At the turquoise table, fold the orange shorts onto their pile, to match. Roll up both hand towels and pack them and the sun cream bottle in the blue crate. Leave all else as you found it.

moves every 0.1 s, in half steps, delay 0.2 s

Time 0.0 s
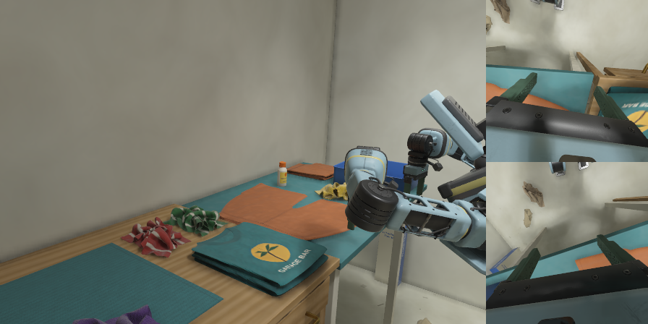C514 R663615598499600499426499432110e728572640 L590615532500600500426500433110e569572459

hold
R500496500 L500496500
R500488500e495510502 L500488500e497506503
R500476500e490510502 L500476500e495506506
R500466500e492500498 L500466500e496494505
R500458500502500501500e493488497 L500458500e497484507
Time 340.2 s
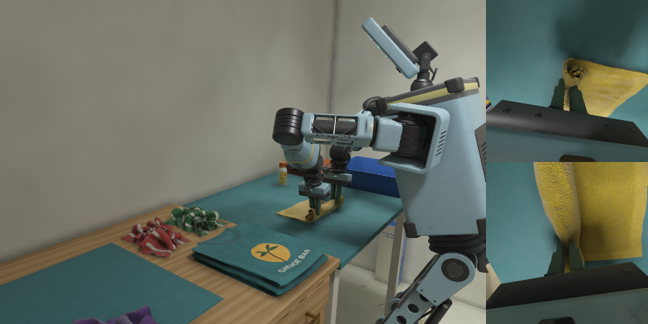C514 R598634632494598481423508564010e651538686 L571635602518598511423508563010e530538539

R492488507476502471500e488524492 L492488507476500471500
R488488508476500471500 L490488508477500469500
R487490509475500473500 L488490512478500470500
R486494511477500474500 L485494513479500473500
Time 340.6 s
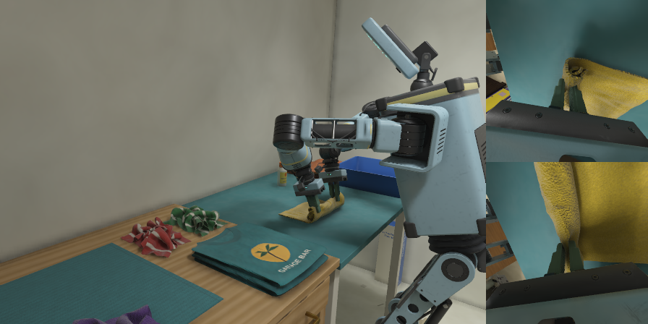C514 R598632633513593465428533561010e650543685 L571633602537593494427533559010e531543540

R485496513479500475500 L484496515479500475500
R483498514480500476500 L483500514480500476500
R480500515480500476500 L480500515480500476500e528532550
R479502517480500476500 L479502517480500477500
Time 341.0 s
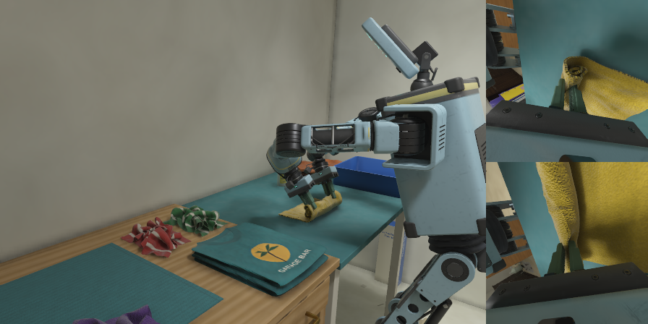C514 R594630635530581450436556553010e645550681 L568631605555581481436556552010e534550546

R479502517481500478500 L478502519481502478500
R479506517487500485500 L479508517487500485500
R478510519 L478510519494500493500
R480516519499500497500 L478516519
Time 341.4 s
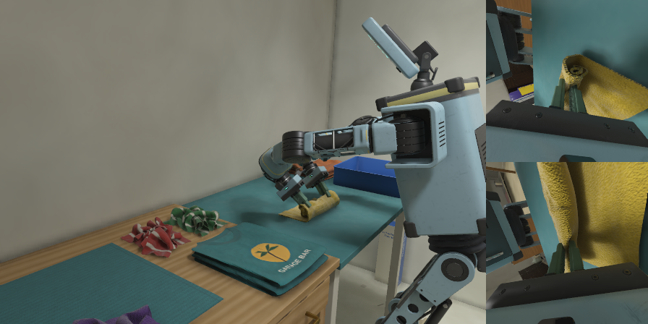C514 R590631638543567439448573543010e636559672 L564631608568567470448573543010e541559558

R482518516 L479518517498500499500
R489512510 L487512509
R496504505
hold
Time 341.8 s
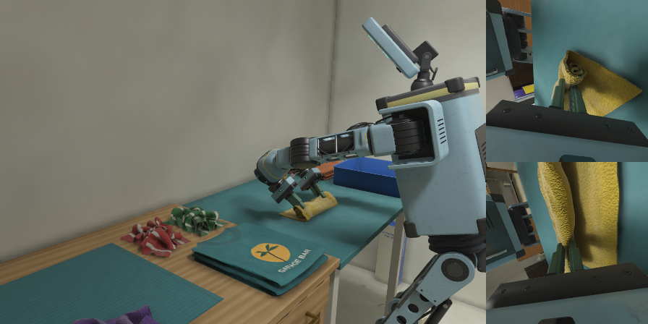C514 R586633642545563437450576541010e629565662 L559634612571563468450577541010e549565567

L500502500
hold
hold
R503492497498500499500 L503492497499500497500
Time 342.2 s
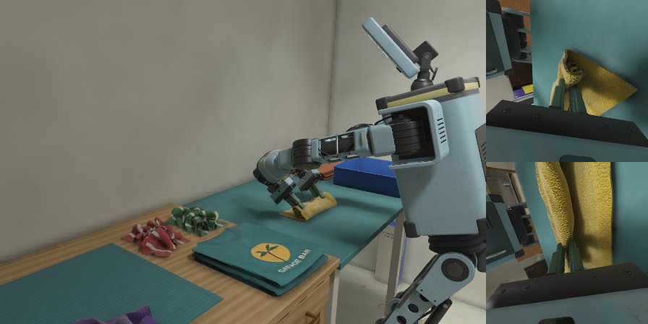C514 R585634642545564438450576542010e628566661 L559635612570563468450576541010e550566568

R508486493497500497500 L508486493497500497500
R510486492497502497500 L510486492497500497500
R511490490497500497500 L514490489497500497500
R514494489495500496500 L517494486495500496500
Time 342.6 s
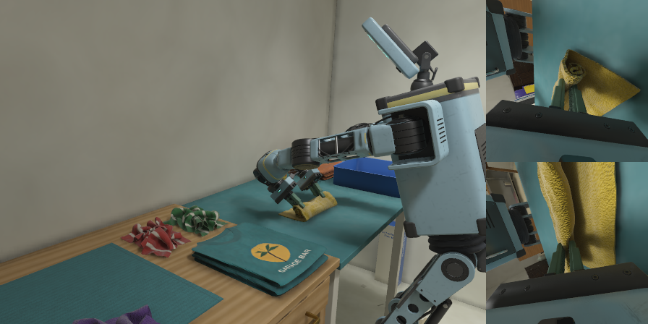C514 R586632642546563437451577541010e629565663 L560633612571562467451577540010e549565567

R517498486494500493500 L518496484496500494500
R517502486494500493500 L517500486496500494500
R514504489496500494500 L512504488496500494500
R506512496495500496500 L507512494495500496500
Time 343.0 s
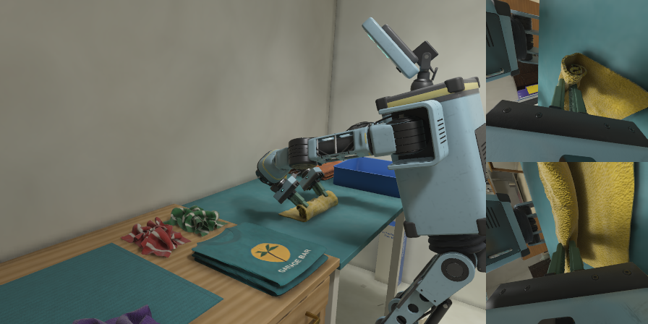C514 R589631639548559435454580539010e632564666 L563632609573559466453580538010e546564563

R500518500495500496500 L500518500495500496500
R497516503 L497518503
R494512504 L496512505
R492508507 L493508506
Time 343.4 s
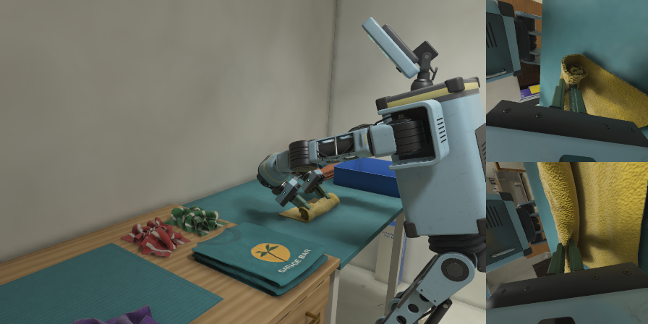C514 R590633638550556433457582536010e631567664 L565634608575556464456582536010e548567564

R493506506 L493506506
hold
hold
hold
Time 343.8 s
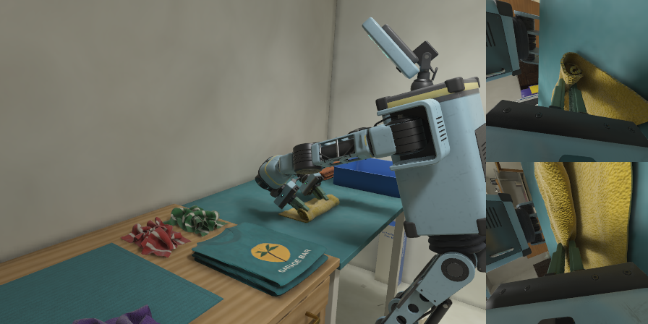C514 R589635639550555433457583536010e628570658 L563636609575555464457583536010e552569567

R500500500502500501510 L500500500501500503510
R500496500503500503517 L500496500503500503517
R499492502505500504500 L500492500505500504500
R497488501505500504500 L497490501505500504505e479476488
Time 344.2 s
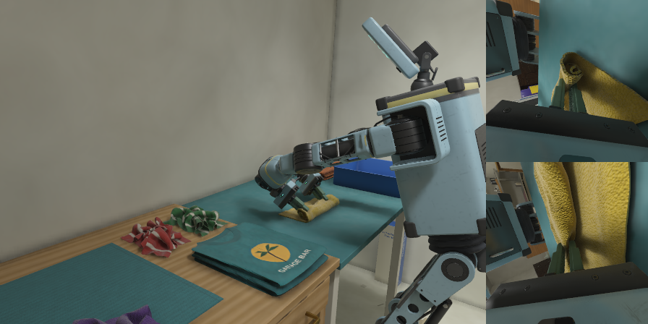C514 R589635639550556434456582537022e629569660 L563636609575556464456582536018e550568566

R490482508504500506500 L490484508504500506500
R479478517505500509505 L479478517506500507503
R475474521507500508500 L475474521507500508500
R476476518509500509504 L476474520508500510504
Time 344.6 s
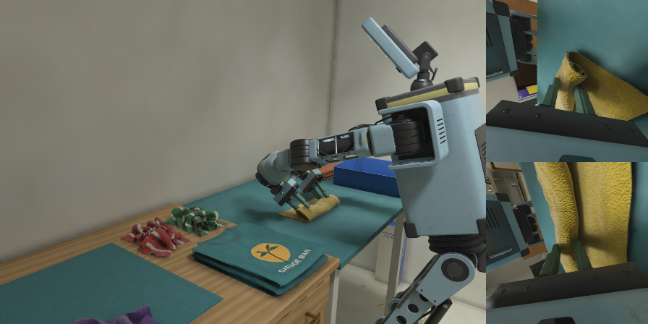C514 R587632641547560436453579539032e630565664 L562633610572560466452579539032e547564565

R486482511513500515500 L485480513512500517500
R495486506519500522504e532446554 L494486504519500522504
R499490502521500525500e540440558 L501490498521500525500
R503490499521500527504e540446551 L503490497521498525504
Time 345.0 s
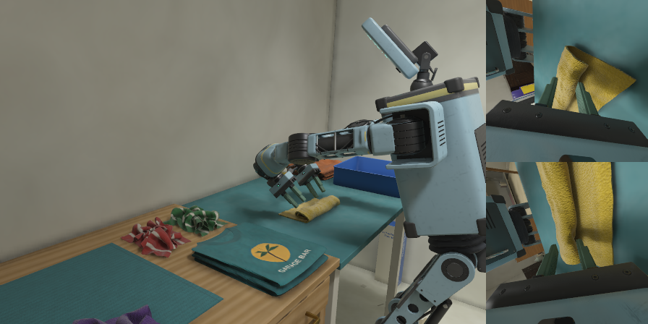C514 R583628644543568440447573544036e630560666 L557629614567568470446572544036e545559564

R504492495521500527500 L506492496521498525500
R504490495521500525504 L504488495521500525504e475448458
R507492494521500525500 L508492493521500525500
R507492494521500525504 L508494493521500525504
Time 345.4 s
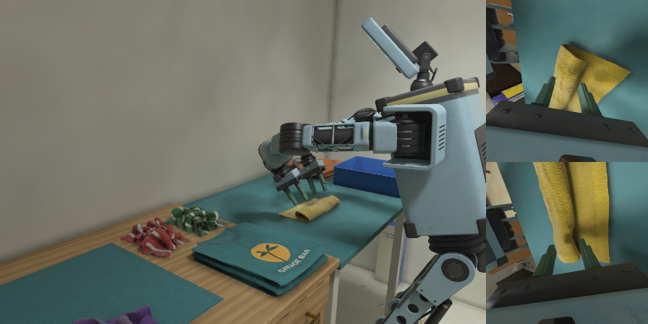C514 R584626644528583452435553554044e639548677 L558627613553583482434553553044e536549552

R510496493521500525500 L508496493520500524500
R508496493521500525504 L507494494519500526504
R507496494521500525500 L507496494521500527500
R507498494521500525500 L508500493521500525500e496458480
